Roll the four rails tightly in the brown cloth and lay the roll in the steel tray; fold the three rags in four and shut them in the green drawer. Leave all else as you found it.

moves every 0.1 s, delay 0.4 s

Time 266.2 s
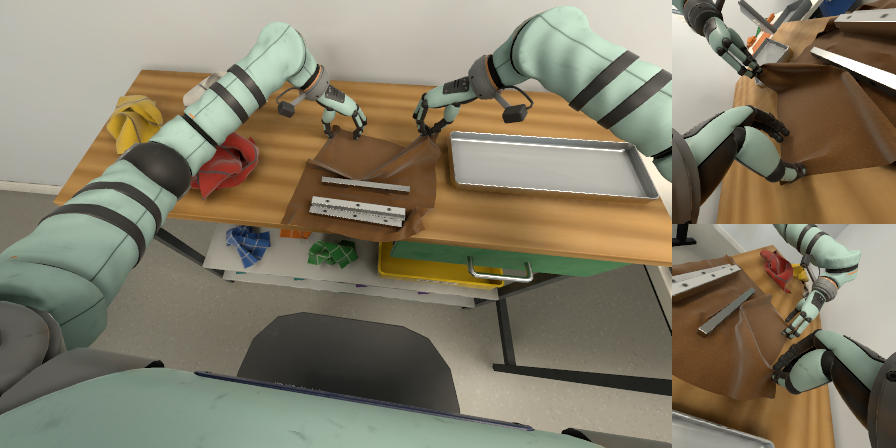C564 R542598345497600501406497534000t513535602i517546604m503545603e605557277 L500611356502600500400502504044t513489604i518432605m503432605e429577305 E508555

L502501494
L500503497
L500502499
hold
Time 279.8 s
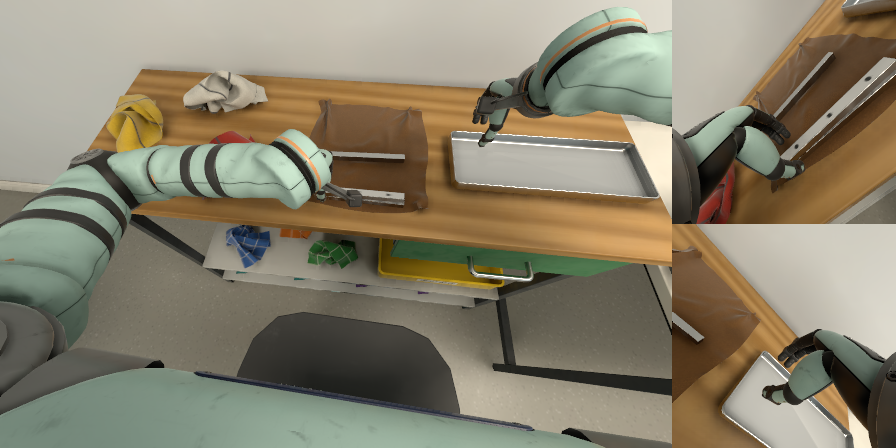C564 R560586333500600500513500599039t512513605i518565605m504565605e617534265 L490607318501600500487500401036t513485604i518436605m503437605e414578301 E508555

Lt500497500i500503500m500503500
Lm500501500
Lt500493499i500505499m500502499
L500499499t500499500i500501500m500501500
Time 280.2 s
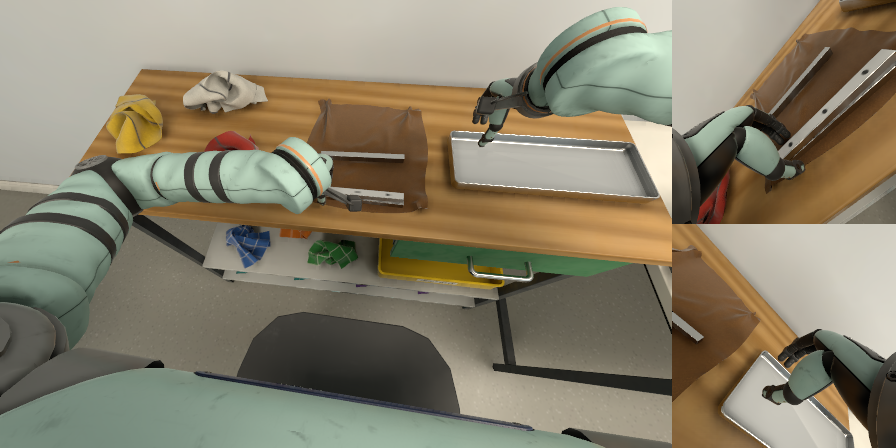C564 R560586333500600500513500599039t512513605i518565605m504565605e617533265 L490609318500600500487500401036t513485604i518436605m503437605e414579300 E508555

Lt500496500i500503500m500502500
Lt500500501i500501500
Lt500499500
Lt500495499i500504499m500502499
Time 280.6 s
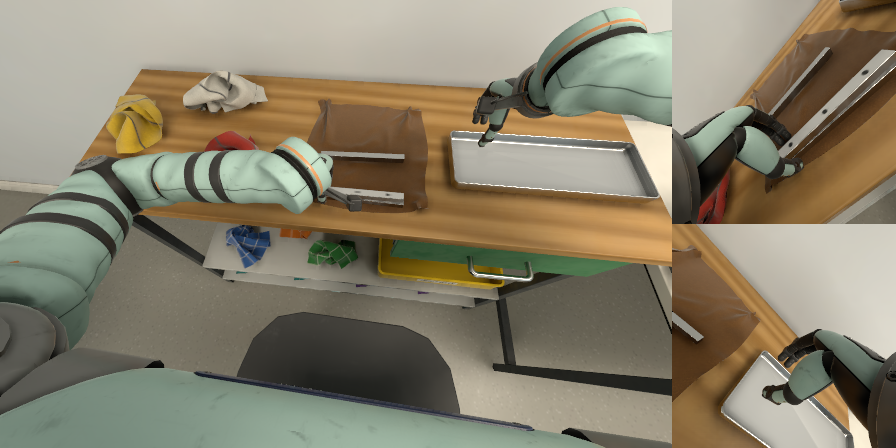C564 R560586333500600500513500599039t512513605i518565605m504565605e617533265 L490609318500600500487500401028t513481604i518440605m503439605e414579300 E508555

Lt500497500i500503500m500505500
Lt500497500i500501500m500501500
Lt500500501i500499501m500500501
Li500499500m501500500
Lt500496499i500503500m500502500
Lt500498500i500501500m500501500
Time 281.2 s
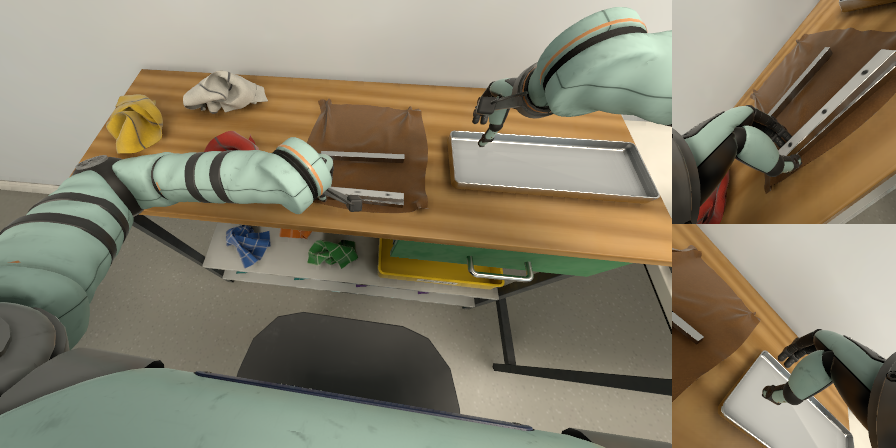C564 R560586333500600500513500599039t512513605i518565605m504565605e617533265 L490609318500600500487500401021t513477604i518443605m503442605e414579300 E508555

Lt500495499i500503500m500501500
Lt500499500i500501500m500502500
Lt500496500i500504500m500505500
Li500504500
Li500504500m500505500
Lt500499500i500501500m500501500
Lt500495498i500503499m500501499
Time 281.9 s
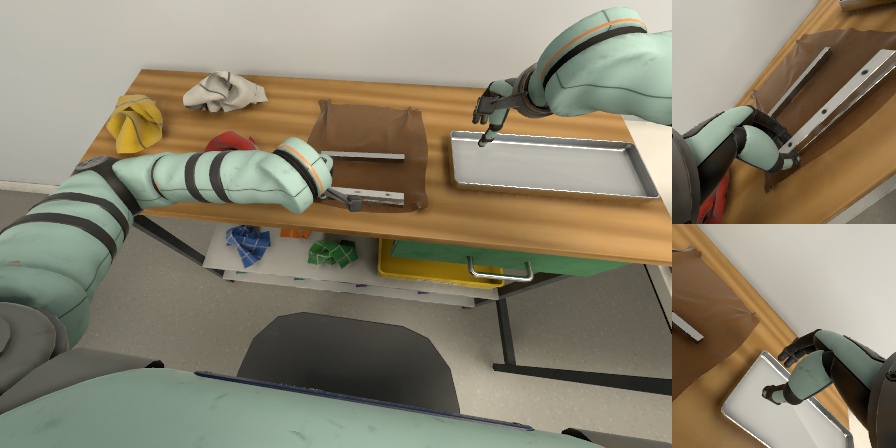C564 R560586333500600500513500599039t512513605i518565605m504565605e617533265 L490609318500600500487500401016t513473604i518446605m503444605e414579300 E508555

Lt501490497i500505498m500502499
Lt501489496i500506497m500503498
Li500506498
Li499507498m500504499
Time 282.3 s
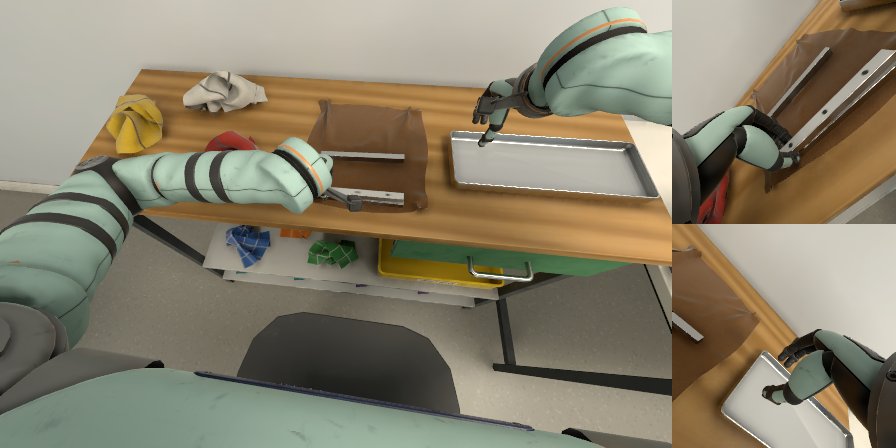C564 R560586333500600500513500599039t512513605i518565605m504565605e617533265 L490609318500600500487500401012t513473605i518448606m503448606e414579300 E508555

hold
hold
L500493499
L500489499
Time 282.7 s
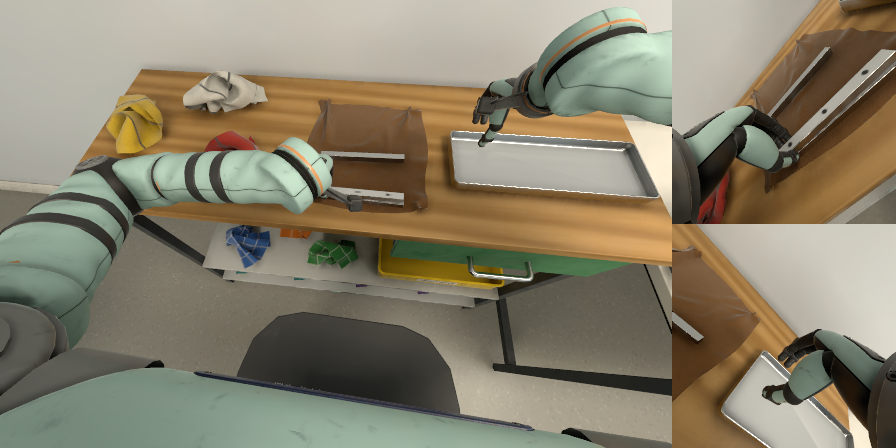C564 R560586333500600500513500599039t512513605i518565605m504565605e617534265 L490609318500600500487500401011t513471604i518448605m503448605e414579300 E508555

L500487499
L500487499
L501487499
L501486499
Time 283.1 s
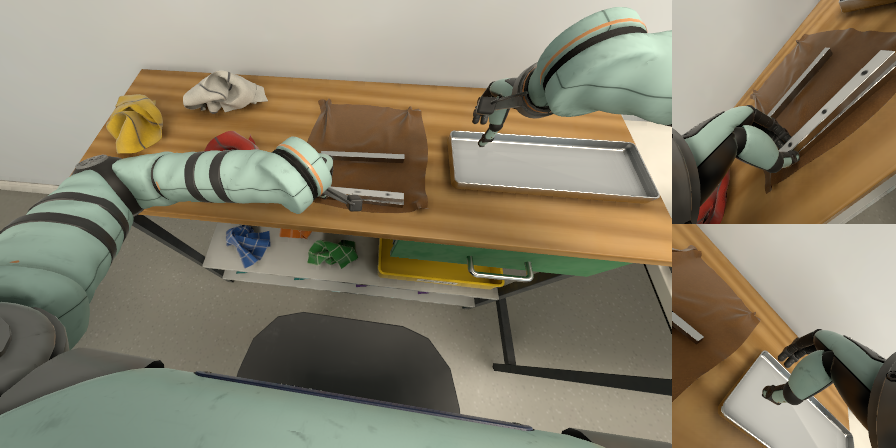C564 R560586333500600500513500599039t512513605i518565605m504565605e617533265 L491607318500600500487500401011t513471604i517448605m503448605e414577301 E508555

L501485499
L502484498
L503483498
L503483498
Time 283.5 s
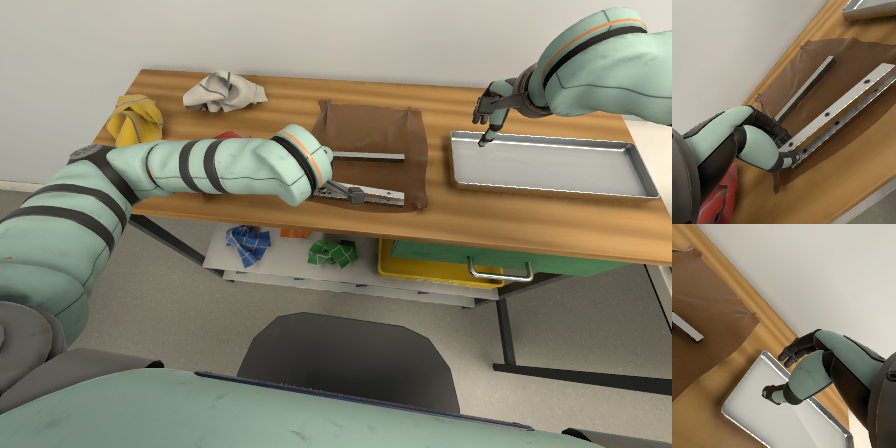C564 R560586333500600500513500599039t512513605i518565605m504565605e617533265 L491603318500600500487500401011t513471604i517448605m503448605e415575302 E508555

L503483498
L503483499
L503484499e505490504
L504484498e506490504
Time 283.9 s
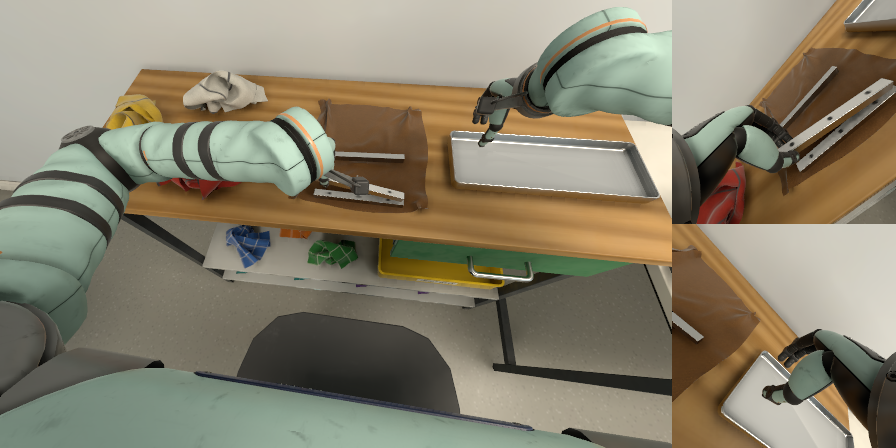C564 R560586333500600500513500599039t512513605i518565605m504565605e617533265 L492596318500600500487500401011t513471604i517448605m503448605e417567306 E508555

L504484498e506489505
L504485498
L504485498
L504485498
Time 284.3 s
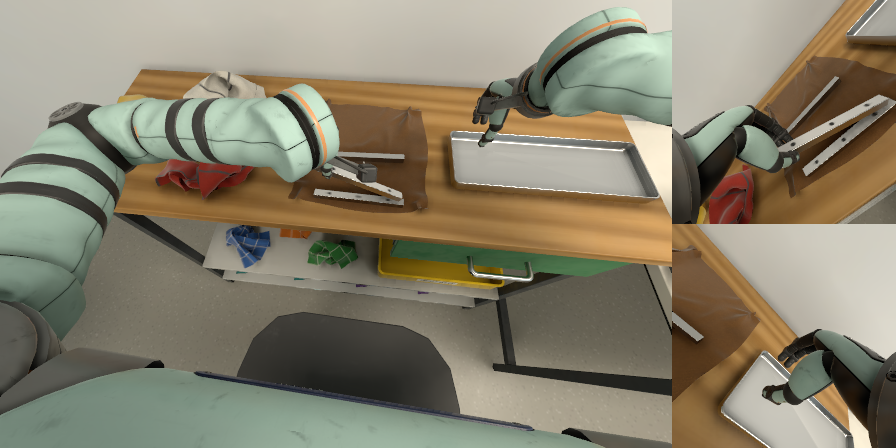C564 R560586333500600500513500599039t512513605i518565605m504565605e617534265 L493591318500600500487500401011t513471604i517448605m503448605e419563308 E508555

L502490498
hold
Lt500490497
hold
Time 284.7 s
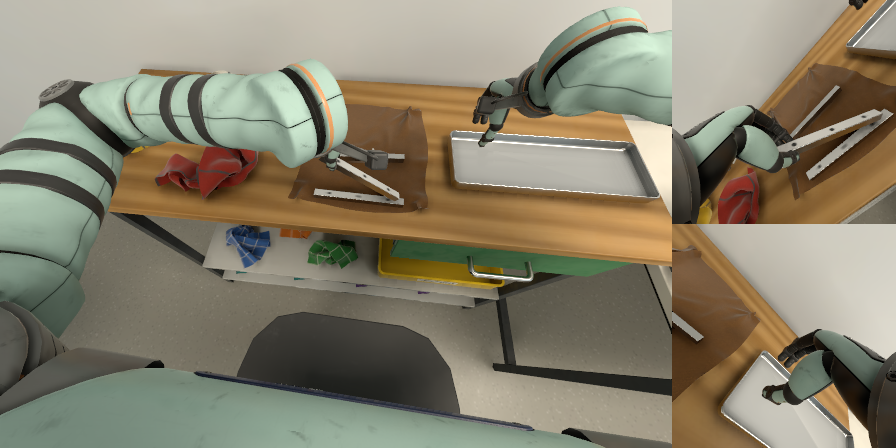C564 R560586333500600500513500599039t512513605i518565605m504565605e617533265 L496584317500600500487500401011t513471604i517448605m503448605e422555311 E508555

hold
hold
L500493499
L500488499
L499487499e499484501
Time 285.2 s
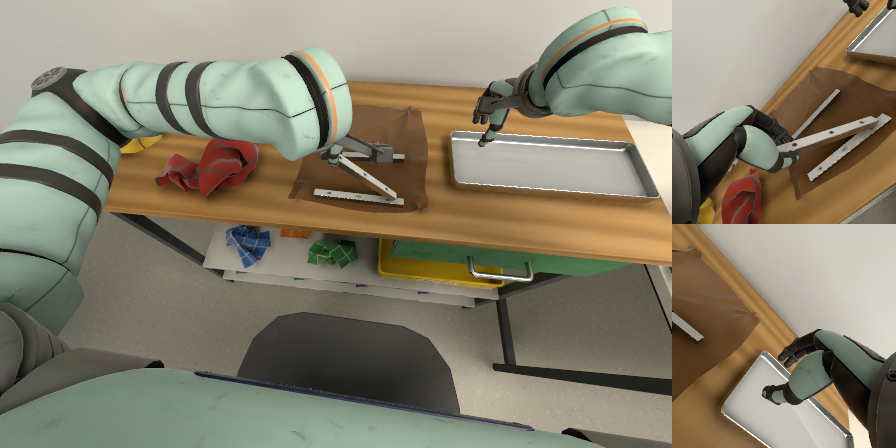C564 R560586333500600500513500599039t512513605i518565605m504565605e617533265 L496583317500600500487500401011t513471604i517448605m503448605e422554311 E508555

L499487500e498483501
L499486500
L499486500
L500487499
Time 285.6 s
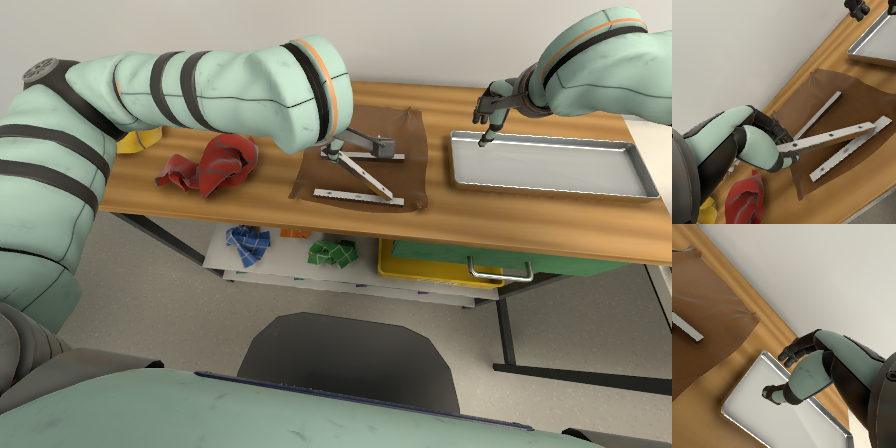C564 R560586333500600500513500599039t512513605i518565605m504565605e617533265 L496580317500600500487500401011t513472604i517448605m503448605e422552311 E508555

L500487499
L499487501
L497488501
L497488502
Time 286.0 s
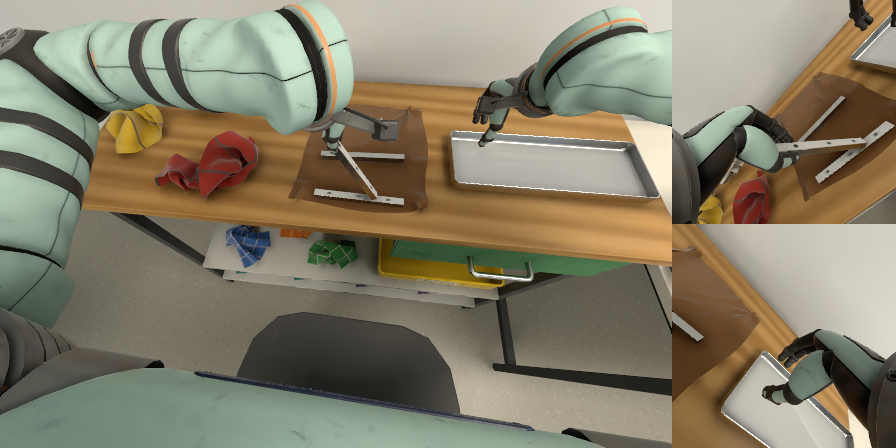C564 R560586333500600500513500599039t512513605i518565605m504565605e617533265 L496575318500600500487500401011t513472604i517448605m503448605e421545312 E508555

L497488502
L497489502
L496490504
L490493510e492509497
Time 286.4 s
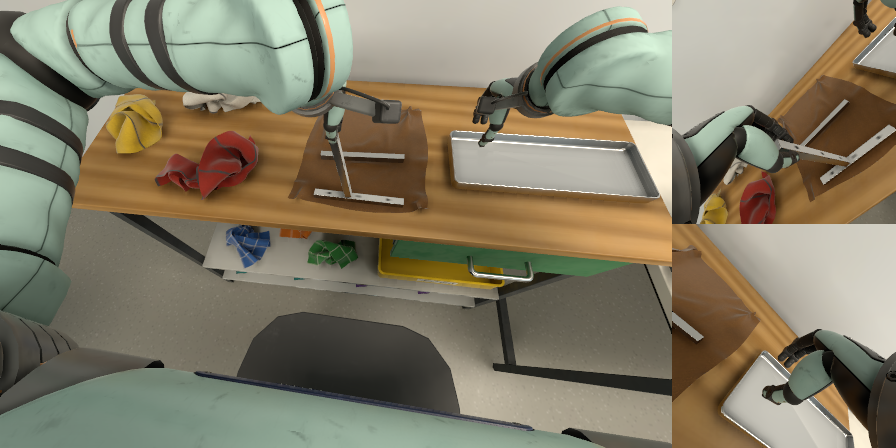C564 R560586333500600500513500599039t512513605i518565605m504565605e617533265 L496570319500600500487500401010t513471604i517448605m503448605e421540311 E508555

L485497515e487518496
L482499518
L481500519
L482499519
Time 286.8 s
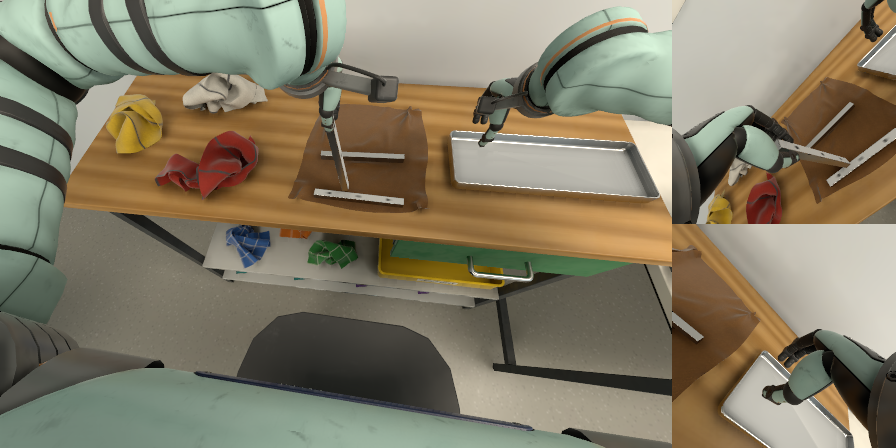C564 R560586333500600500513500599039t512513605i518565605m504565605e617533265 L494567321500600500487500401011t513471604i517448605m503448605e420538311 E508555

L483499518
L483499518
L483499519e493518495
L482499518
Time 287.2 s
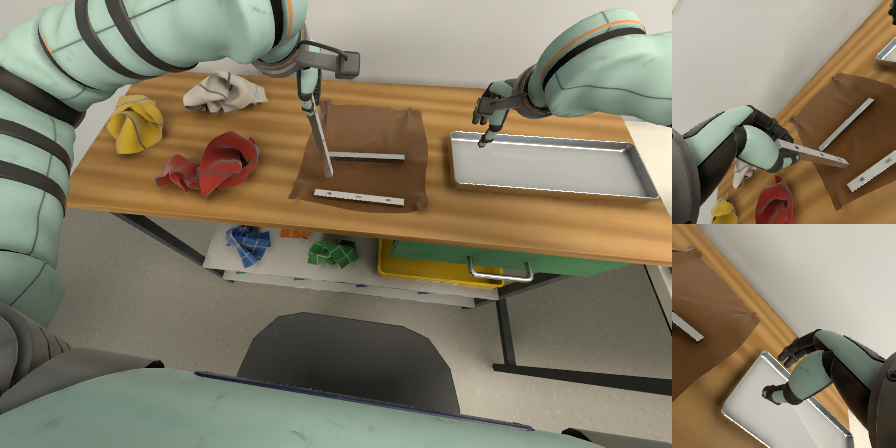C564 R560586333500600500513500599039t512513605i518565605m504565605e617534265 L487567329501600500487500401011t513471604i517448605m503448605e413545309 E508555

L482499518
L483499519
L483499518
L483499518
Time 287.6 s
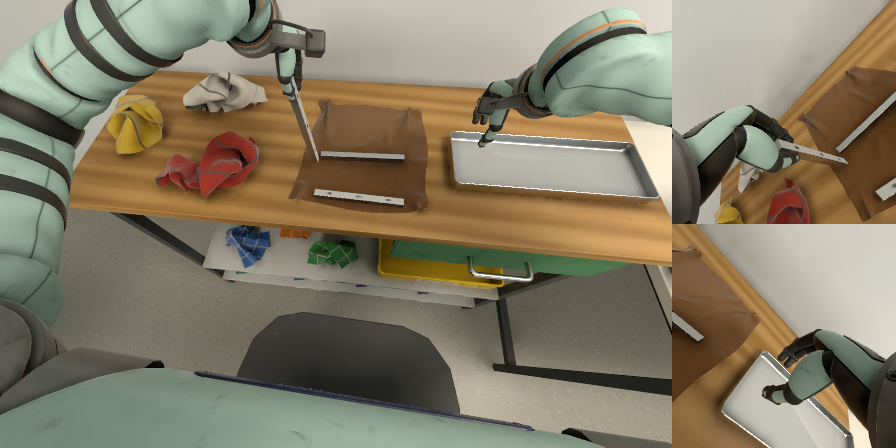C564 R560586333500600500513500599039t512513605i518565605m504565605e617533265 L479568338501600500487500401010t513471604i517448605m503448605e408551306 E508555

L483499519
L483499519
L484499517e500510497
L490498509
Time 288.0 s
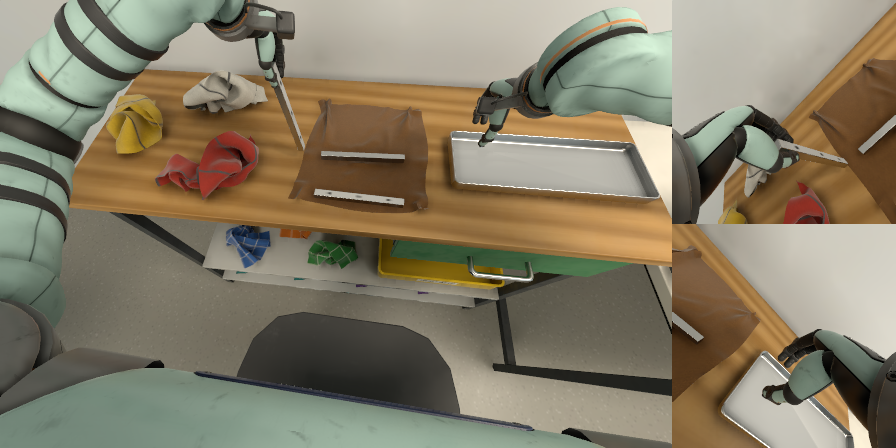C564 R560586333500600500513500599039t512513605i518565605m504565605e618533265 L471568348501600500487500401011t513471604i517448605m503448605e404557303 E508555

hold
hold
hold
L500498499t500491497m501504498
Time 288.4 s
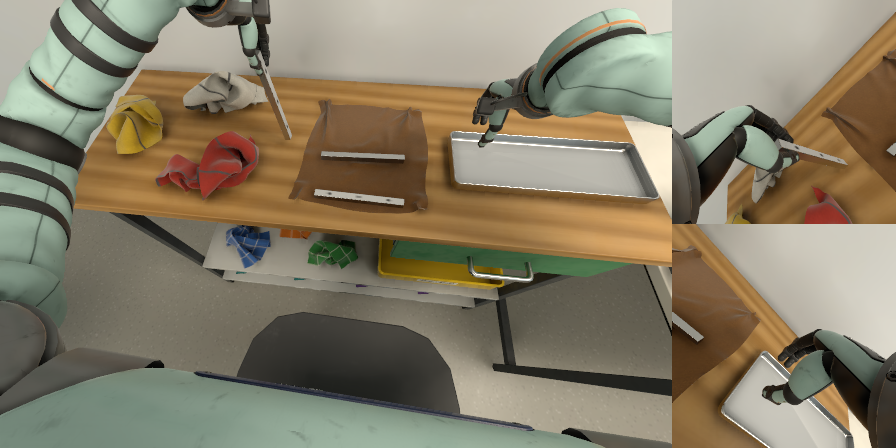C564 R560586333500600500513500599039t512513605i518565605m504565605e618534265 L465569355501600499487500401011t513471604i517448605m503448605e403560302 E508555

hold
L500500499
L500503498
L500505498
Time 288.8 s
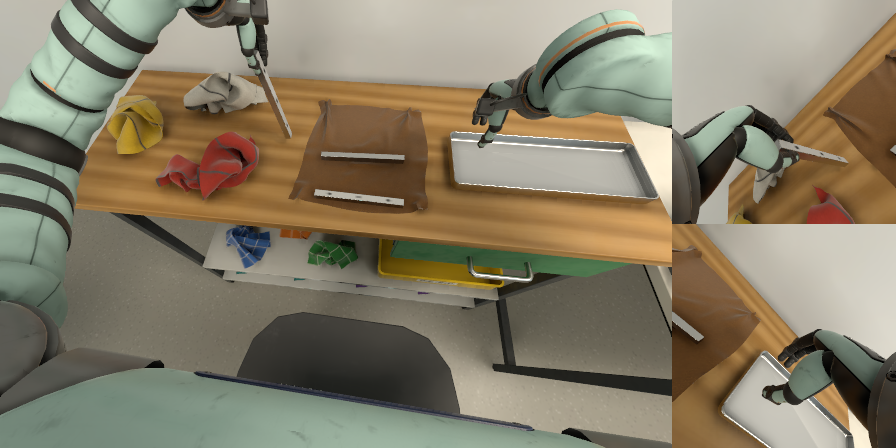C564 R560586333500600500513500599039t512513605i518565605m504565605e617534265 L465569356500600500487500401011t513471604i517448605m503448605e403560302 E508555

L500506499
L500506499
L500504499
L500502498
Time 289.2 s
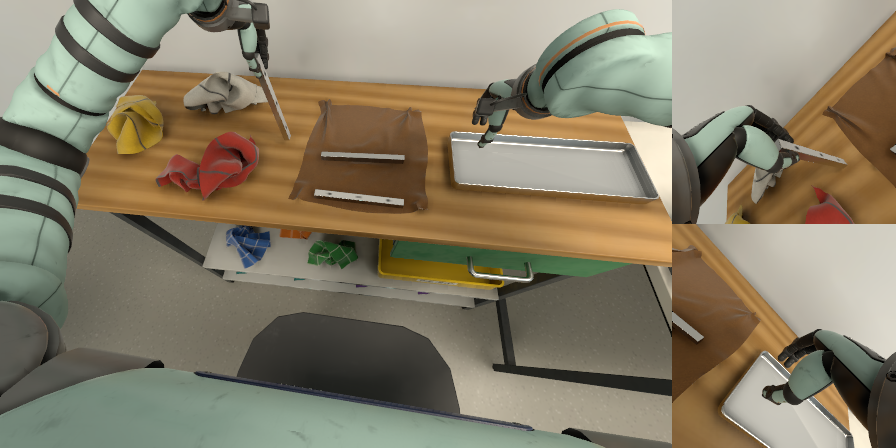C564 R560586333500600500513500599039t512513605i518565605m504565605e617534265 L465571356500600500487500401011t512472604i517449605m504448605e403561302 E508555

L500502498
L501501498
L504499497
L505498497
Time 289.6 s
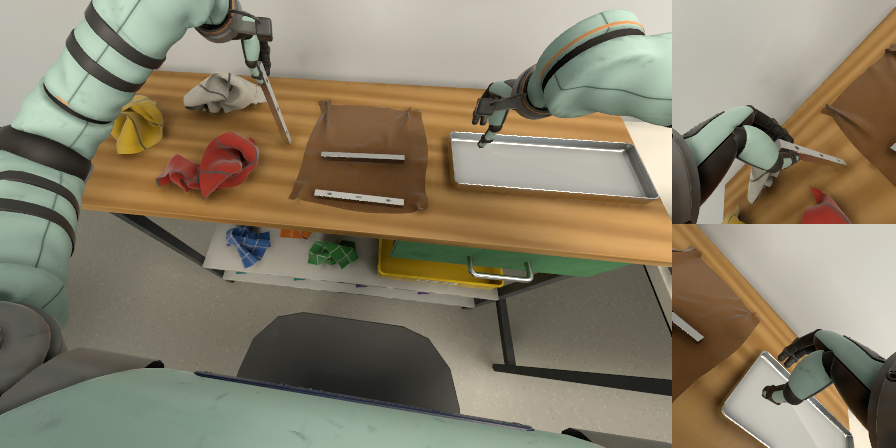C564 R560586333500600500513500599039t512513605i518565605m504565605e618534265 L465574356500600500487500401011t512472604i517449605m504448605e403563301 E508555

L505498497
L505498496
L505498496t501490497
L505498496
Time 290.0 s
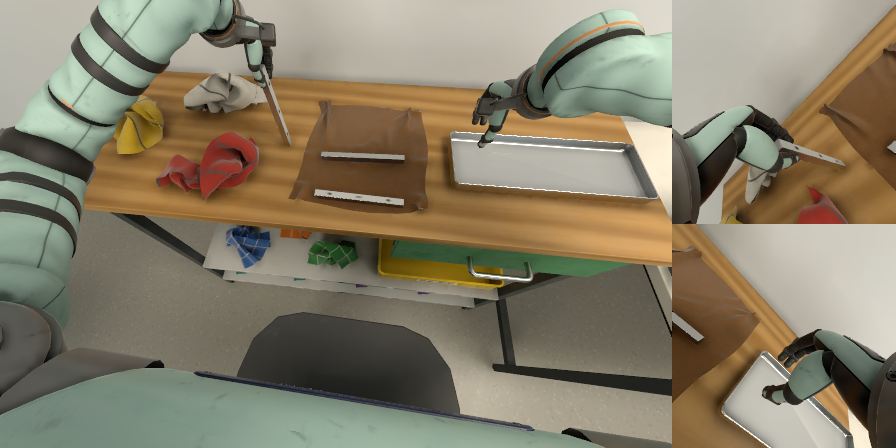C564 R560586333500600500513500599039t512513605i518565605m504565605e618534265 L466575355500600500487500401011t512472604i517449605m504449605e403564301 E508555

L505499496
L504499497
hold
hold
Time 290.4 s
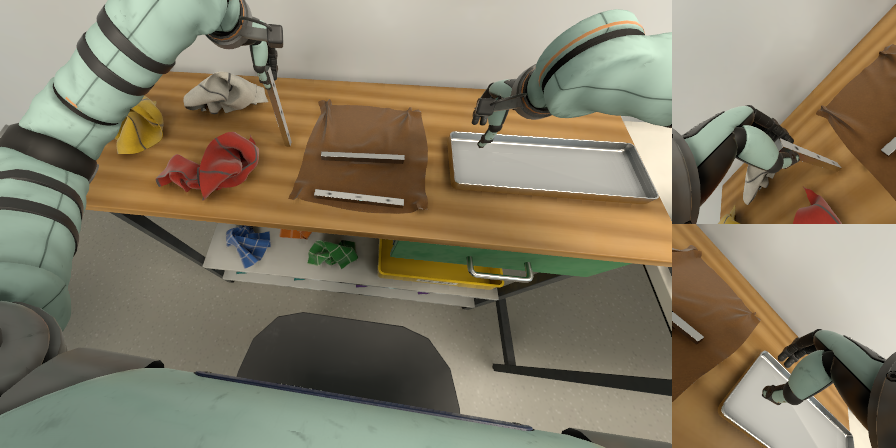C564 R560586333500600500513500599039t512513605i518565605m504565605e617534265 L468575354500600500487500401010t512472604i517449605m504449605e404564302 E508555

hold
Lt501495499i500503499m500502499
Lt500501500i500501500m500501500
Li500499500m500499500
Lt500501500i500498500m500498500
Lt500501500i500497500m500497500
Li500498500
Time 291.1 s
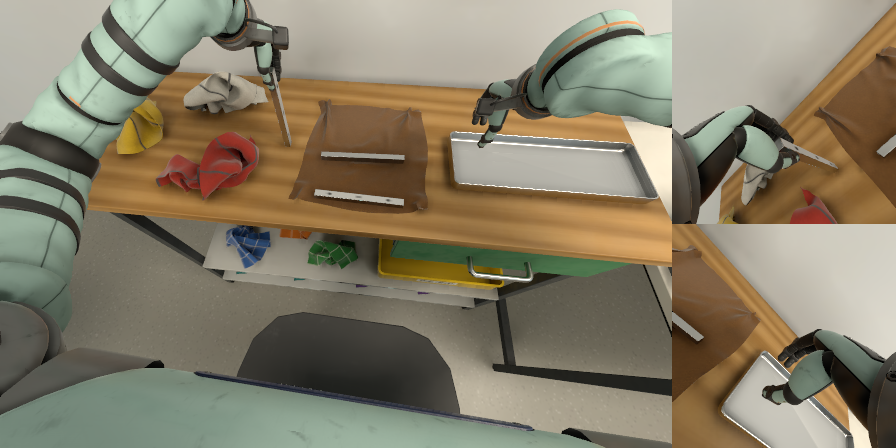C564 R560586333500600500513500599039t512513605i518565605m504565605e617534265 L469575354500600500487500401012t512474604i517449605m504448605e405564302 E508555

hold
Lt500502500
Lt500503500i500498500m500498500
hold
hold
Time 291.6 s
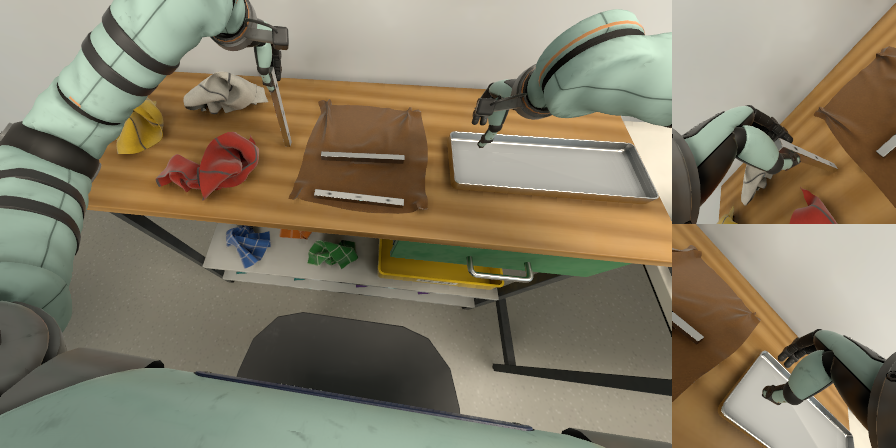C564 R560586333500600500513500599039t512513605i518565605m504565605e617534265 L469575354500600500487500401016t512474604i517446605m504446605e405564302 E508555

hold
Lt501502500i501498500m500498500
hold
Lt500503500i500497500m500497500
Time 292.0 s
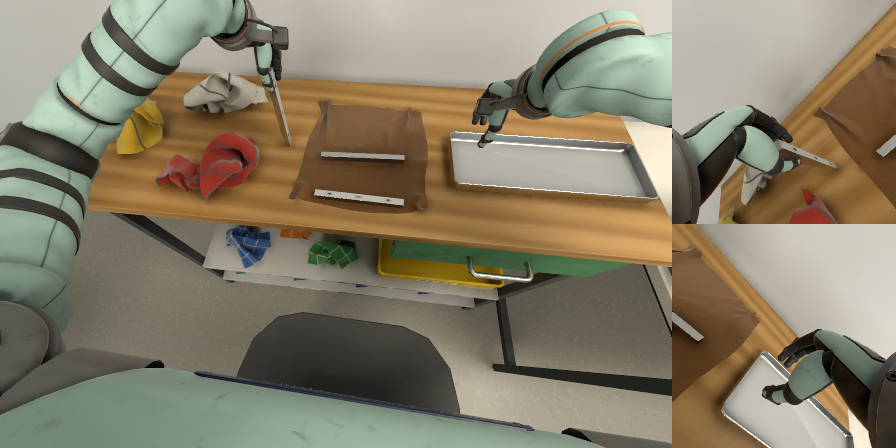C564 R560586333500600500513500599039t512513605i518565605m504565605e617534265 L469575354500600500487500401020t512477604i517444605m504444605e405564302 E508555

hold
Lt500502500
hold
hold
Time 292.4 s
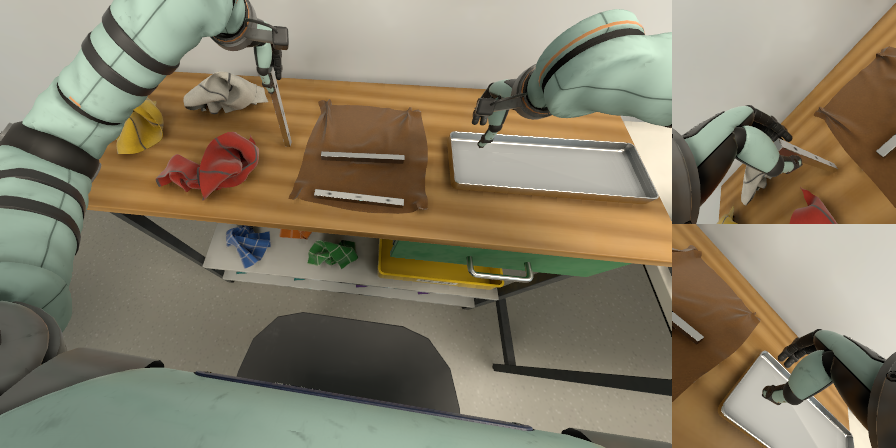C564 R560586333500600500513500599039t512513605i518565605m504565605e617534265 L469575354500600500487500401024t513479604i518442605m504442605e405564302 E508555

hold
R489503501500499500500 Lt500498500i500501500
R477507504500498500500t500502500i500499500 Lt500493499i500504499m500501500
R473509505500498500500t500501500m500499500 Lt500497500i500503500m500503500
R473509505500498500500t500501500m500499500 Lt500495499i500503500m500501500
R474508505501498500500t500505500i500497500m500498500 Lt500500501i500500501m500501501
R475508504501498500500t500501500i500499500m500499500 Lt500498500i500503500m500504500
